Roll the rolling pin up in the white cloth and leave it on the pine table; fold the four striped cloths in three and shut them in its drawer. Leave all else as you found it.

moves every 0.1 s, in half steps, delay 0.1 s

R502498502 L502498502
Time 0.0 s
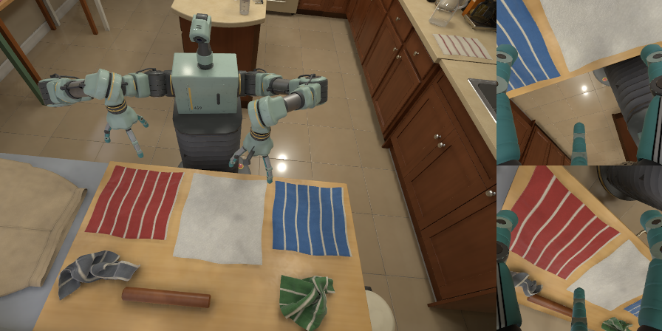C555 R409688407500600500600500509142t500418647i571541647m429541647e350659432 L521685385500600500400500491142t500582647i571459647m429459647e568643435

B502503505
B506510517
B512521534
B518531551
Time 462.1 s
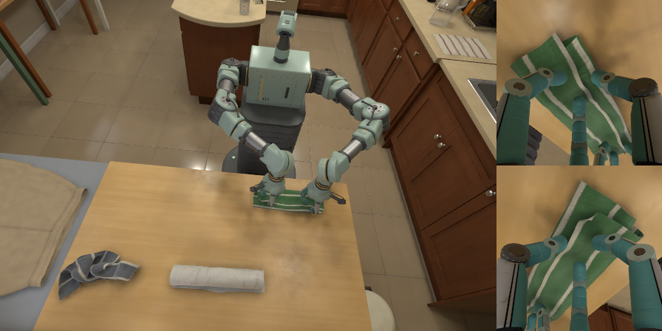C555 R541737379498600491507509599034t500475647i522513647m478513647e488667431 L583738373500600491493491401034t500525647i522487647m478487646e633663428

R496498479456500501500 L494496479455500505500
R496496479456500501500t500496500i503502500m497501500 L496494479457500503500t500504500i503498500m497498500e525498511
R497490488460500501500t500487500i511506500m489506500 L495490487461500504500t500512500i510494500m489494500e525494513
R498482496466500502500t500482500i515509500m485508500 L496482496465502504500t500517500i515491500m485491500
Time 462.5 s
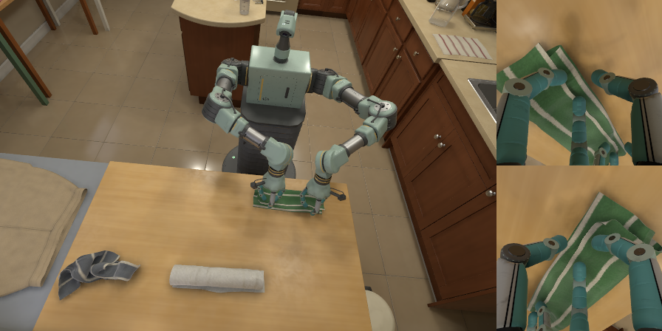C555 R541737376498595470507530595035t500475647i522513647m478513647e485665432 L583737369498595470493470405035t500526647i522487647m478487647e637663430

R500468502470500503500 L498470502470502503500
R500458504474500501500t500499500i502501500m498501500 L498458504474500501500t500500499i501499500m499499500
R500456504478500502500t500496500i504502500m495503500 L499456506478500502500t500504500i504498500m496498500
R499464508484500500500t500489500i511506500m489506500 L499462510484500502500t500512500i510494500m490494500
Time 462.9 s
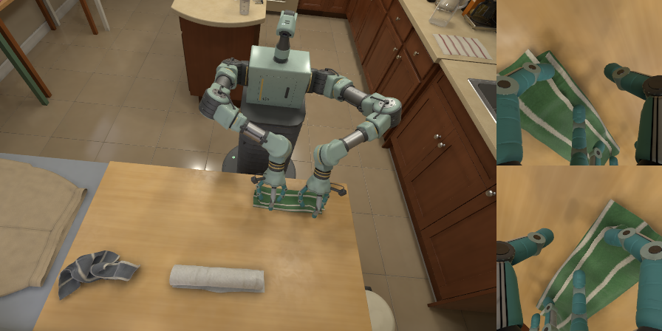C555 R541734374497588454507547588066t500458647i535521647m465520647e482661433 L583734368496589454493454412065t500541647i535479647m465479647e641661433

R498474514490500501500t500484500i514508500m486508500 L502472522490500501500t500517500i515492500m485492500
R499482524 L502480534
R501488526 L503488543
R501490526 L503492543
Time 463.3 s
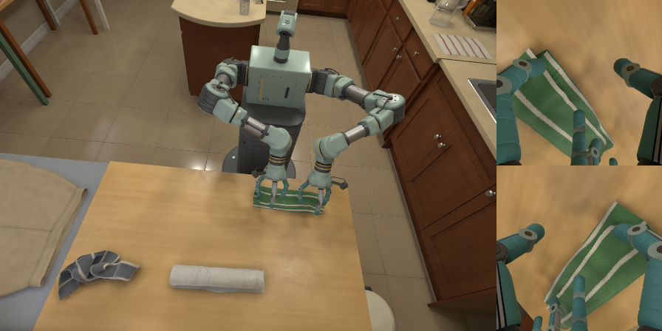C555 R541729376496585447506553585092t500446647i546527647m454527647e481658435 L583729370496585447494447415091t500554647i546473647m454473647e644658435

R500494520
R499496512
L499498508
hold
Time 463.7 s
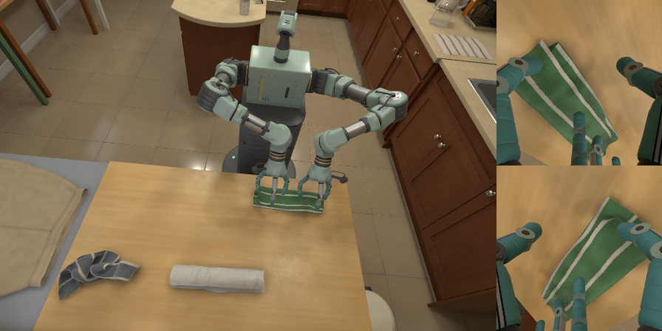C555 R541728379496585447506553585095t500444647i548528647m452528647e481656435 L584728375496585447494447415096t500556647i549472647m451472647e646657437

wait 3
L498496502
R500496500
R500496498 L498496500
hold
L498496502
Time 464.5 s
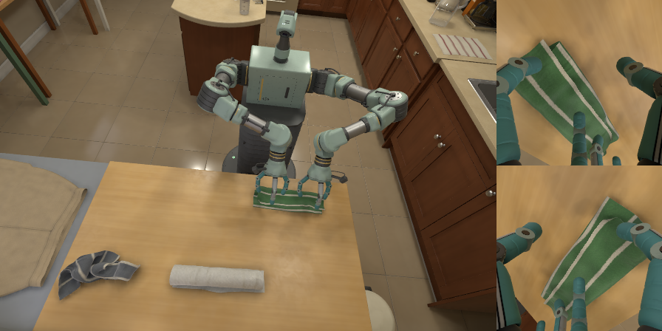C555 R541728379496585447506553585095t500444647i548528647m452528647e481656435 L583728375496585447494447415096t500556647i549472647m451472647e646657437

hold
hold
R500508504 L498508504
R499520506 L497518506
R499530506 L499530506
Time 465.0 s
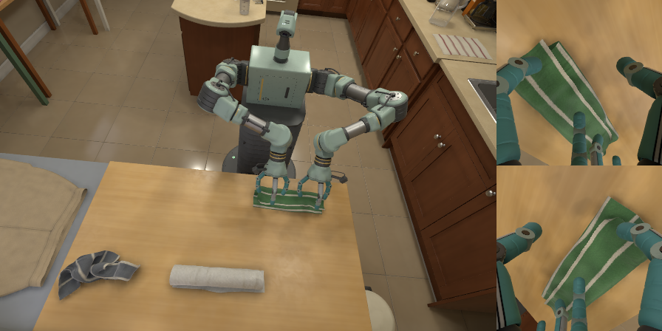C555 R541729379496585447506553585095t500444647i548528647m452528647e481657435 L583729375496585447494447415096t500556647i549472647m451472647e646658436

R499534506 L499534506
R498532504 L500532504
R498528504 L500528502
R498524504 L500524502
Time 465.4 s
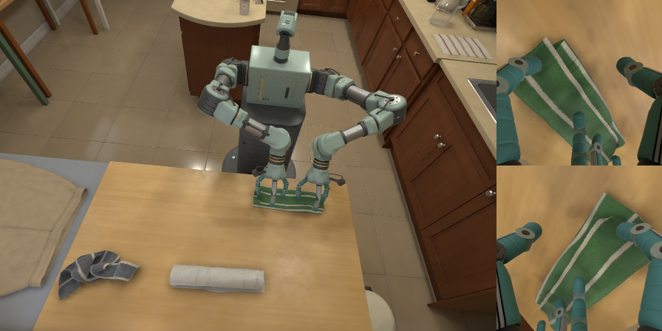C555 R541734379496585447506553585095t500444647i548528647m452528647e481660434 L583734376496585447494447415096t500556647i549472647m451472647e646660435

R498520504 L498520502
R498516502 L498516502
R498514502 L498514504e493506493
hold
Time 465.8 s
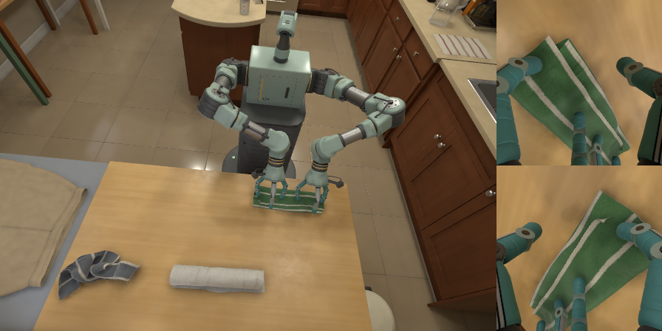C555 R541737379496585447506553585095t500444647i548528647m452528647e482662433 L583737376496585447494447415096t500556647i549472647m451472647e646662434

R500504504 L500504504
R499502508 L499502508
R499502510 L501502510i500499499m500499500
R500502516i500502500 L500500516
